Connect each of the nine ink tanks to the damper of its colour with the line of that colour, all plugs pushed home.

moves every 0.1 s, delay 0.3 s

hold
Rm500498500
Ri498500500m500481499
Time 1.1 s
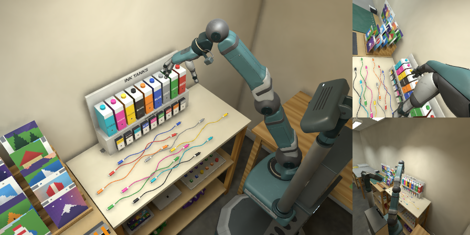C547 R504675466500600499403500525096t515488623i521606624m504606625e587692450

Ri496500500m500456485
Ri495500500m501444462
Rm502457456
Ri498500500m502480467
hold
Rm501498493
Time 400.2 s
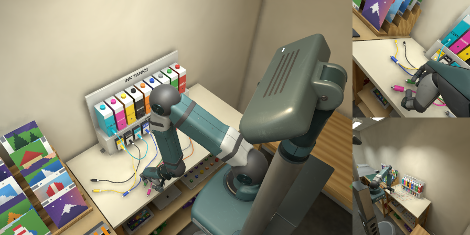C547 R470792417491599489421500561014t517527606i517567607m506544574e490652413

R500500498500499499500
R499500495500498499500
R498501492500498500500
R497501490500497500500
R497502489500497500500
R497502489500497500500
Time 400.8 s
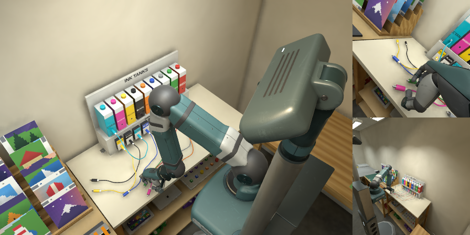C547 R469792416492599489420500560014t517527606i517567607m506544574e489653412

R498503489500497500500
R498503490500497500500
R498503493500498500500
R498503495500498500500
R499504497
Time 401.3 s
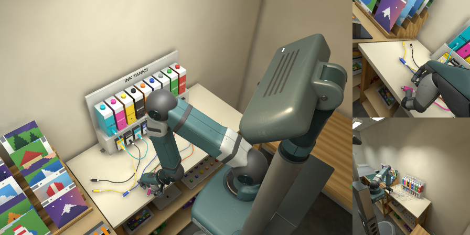C547 R468793410493599488417500555014t517527606i517567607m506544574e487654408

R500504498
R500504499
R500504500
R500504500
R500504500
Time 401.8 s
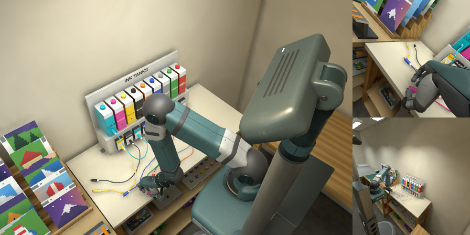C547 R467795407493599488415500553014t517527606i517567607m506544574e485656406

R500503500
R500502500
R501502501
R501501502500501500500
R501500503
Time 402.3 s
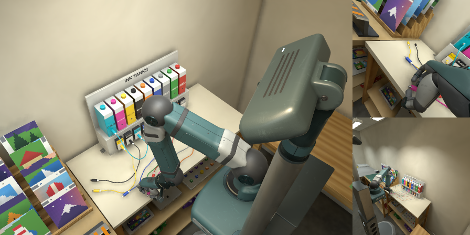C547 R467797407493599488415500553014t517527606i517567607m506544574e484658407

R501500504500501500500
R501500505500501500500
R501500505500502500500
R502500505
R502500505500502500500
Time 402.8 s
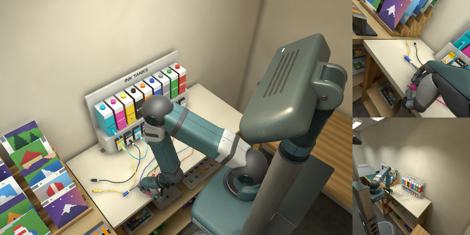C547 R468798408493599488416500554014t517527606i517567607m506544574e484659408

R502500505
R501500505500501500500
R501500505500501500500
R501499504500501500500
R501499503500501500500
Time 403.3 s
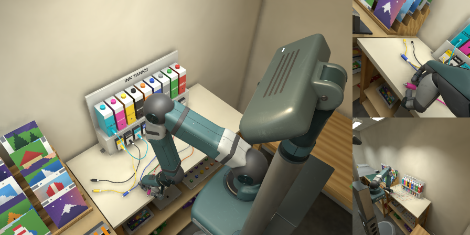C547 R468798411493599488417500556014t517527606i517567607m506544574e485659410

R501501502
R500503500
R499505498500499500500i500500501
R499504498
R500503499
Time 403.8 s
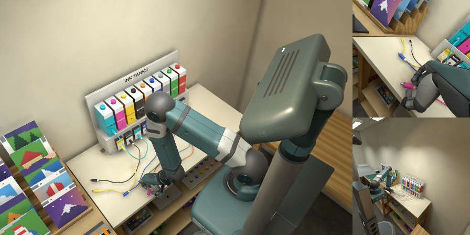C547 R469798413492599489418500558014t517527606i517567607m506544574e485659411

hold
Rt500500501
hold
hold
Rt500505501i500495501
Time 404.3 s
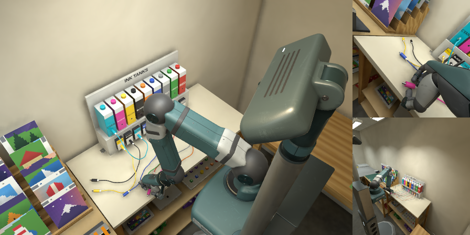C547 R468799412492599489418500557014t517527606i517567607m506544574e485660411

Ri500495500
hold
Ri501495500
Ri501495500
Rt500498500
Rt500497500i500495500
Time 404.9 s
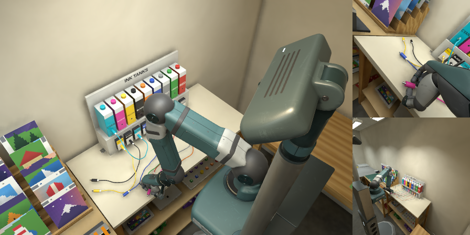C547 R469799412492599489418500557009t517530606i518564608m506543574e485660411

Ri500495500
hold
Ri500496501
Rt500501500i500499500
Rt501507498i501495497m500500498
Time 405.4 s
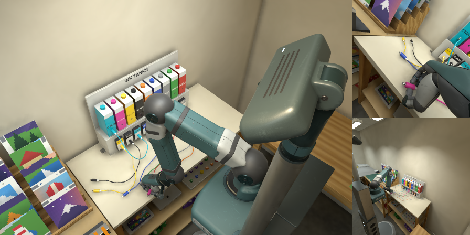C547 R468799412492599489418500557006t517529606i519557607m506543574e485660411

Rt502512496i502491494m500500497
Rt501512496i502490494m500500497
Rt501511495i502488493m500500497
Rm500500497
Rm500500497
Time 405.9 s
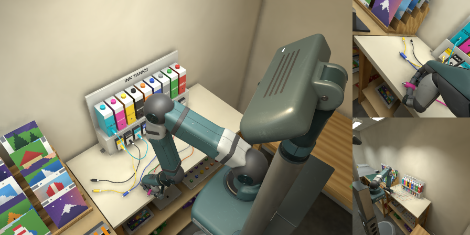C547 R469799412492599489418500557003t517531605i519555607m506543573e485660411

Ri501488494m500500497
hold
Rm500500497
hold
Rm500500497
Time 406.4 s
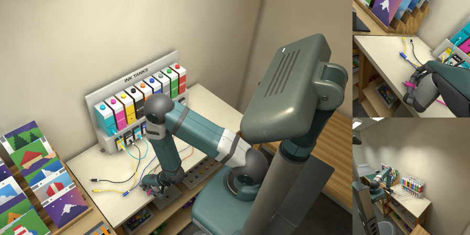C547 R469799412492599489418500557000t518534605i521555607m506543569e485660411

hold
hold
R500501500m500501499
R500498500
R500495500
R500491500t500508496m500501499
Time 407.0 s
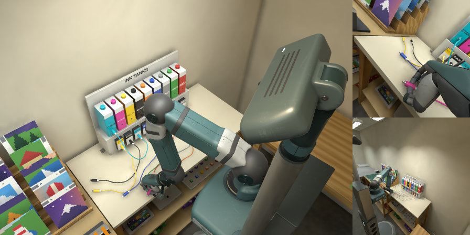C547 R469799412492599489418500557000t518534606i519555607m506543564e485660411

R500488500t500504497i502491495
R500485500t499502498i501492496
R500484500
R500486500
R501491500
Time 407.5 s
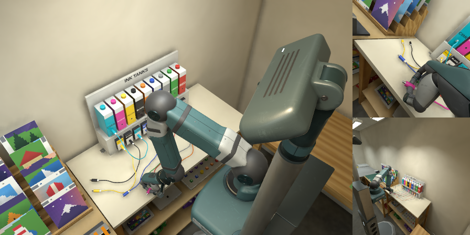C547 R469795412492599489418500557002t518534606i519556608m506545562e486657410

hold
hold
hold
R500497501498503500500
R501495502497505500500
R502493504495507500500
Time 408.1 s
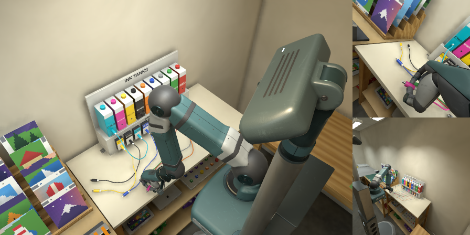C547 R469790412493599489418500557002t518534606i518556608m506545562e489650409

R502491505494510500500
R502489506493512500500
R502487506492513500500
R502486506492513500500
R502486507492513500500
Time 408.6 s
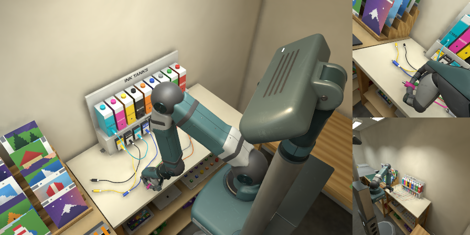C547 R469787413491598482425505566002t518534606i518556608m506545562e492646409

R502486508492514500500
R502485507492514500500
R502483507492514499500
R502481508492514499500
R501480509492514500500
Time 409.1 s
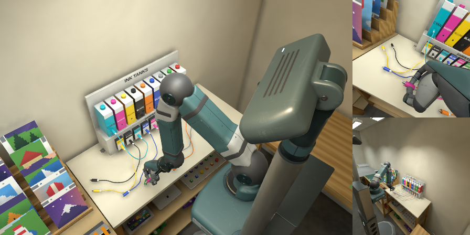C547 R470780416485595472441514580002t518534606i518556608m506545562e499638409

R501481509493515500500
R501481509493515500500
R500481509493514499500
R500483509493514499500
R500484510493515499500
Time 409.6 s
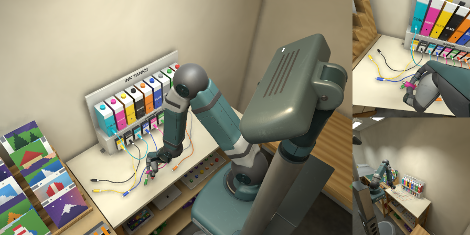C547 R470769420475589462467529590002t518534606i518556608m506545562e509628407

R499486510493515500500
R499488510493515500500
R498492512494515499500
R497495513494515499500
R496497514494515499500
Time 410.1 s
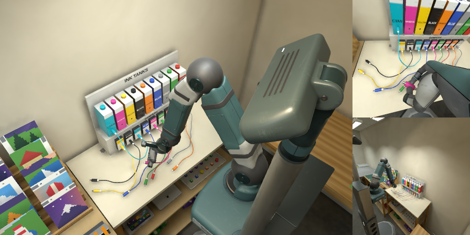C547 R470759425464584459493542591002t518534606i518556608m506545562e518621404

R494497516494515499500
R493498518494515499500
R492499519495515499500
R491499521495516499500
R489498522495516499500
